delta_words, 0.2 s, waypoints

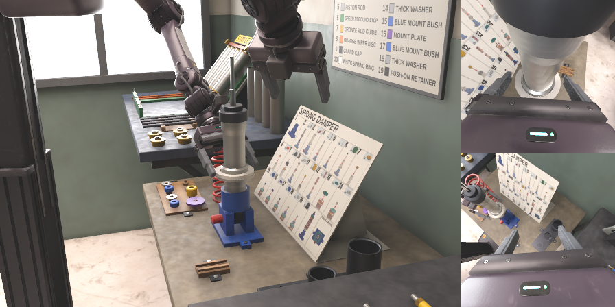R 115 163 824, 29 80 52, 87 0 -49, 83. L -4 398 1105, 40 62 -68, -86 0 -51, 110. Base. Camera 575, -1 31 95, 100 3 0

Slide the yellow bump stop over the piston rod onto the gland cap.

R right 0 L up 1
